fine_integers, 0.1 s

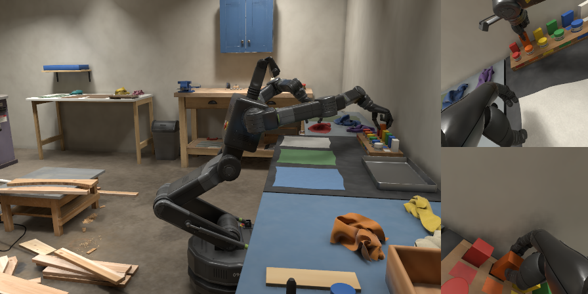R 785 -43 90, 21 -8 -97, 94 -27 23, 19, tips 15 27 124, 24 60 125, 6 62 126, -10 43 56, -22 42 51. L 460 117 102, 0 -9 -100, -100 0 0, 53, tips 14 -13 124, 23 -81 125, 6 -81 125, -10 -40 66, -21 -39 60. Base. Camera -144 -1909 459, 4 97 -24, 100 -5 -2
78457,-4256,9010,23555,17625,1763,1914,1506,2688,12442,2366,6050,12544,625,6155,12564,-1028,4314,5595,-2204,4176,5108,46021,11709,10153,21687,-21781,1042,5344,1447,-1273,12449,2346,-8123,12514,608,-8111,12547,-1003,-4037,6626,-2103,-3936,5984,0,0,0

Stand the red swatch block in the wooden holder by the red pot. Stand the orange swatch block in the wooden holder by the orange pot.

78387,-4241,8478,23549,17627,1760,417,1860,4900,11732,2151,4771,12065,582,5443,12305,-1062,4268,5552,-2137,4091,5174,46021,11705,10150,21690,-21788,1039,5382,1460,-1294,12449,2343,-8144,12515,605,-8080,12548,-1010,-4048,6565,-2073,-3937,6003,-2,1,3
